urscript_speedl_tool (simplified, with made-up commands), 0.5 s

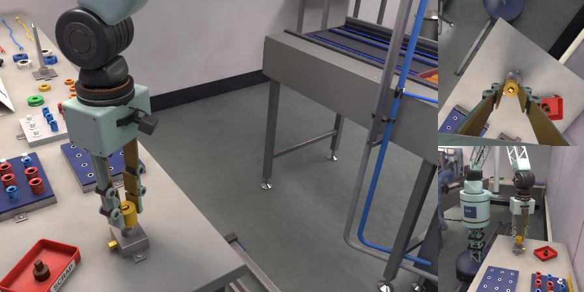R -177 508 570, 0 100 0, -50 0 -87, 39. Camera 601, 0 54 84, 100 -1 0

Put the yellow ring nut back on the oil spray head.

speedl(in_tool([0.000, 0.000, 0.012, 0.00, 0.01, 0.74]), a=5)
rq_move(212)
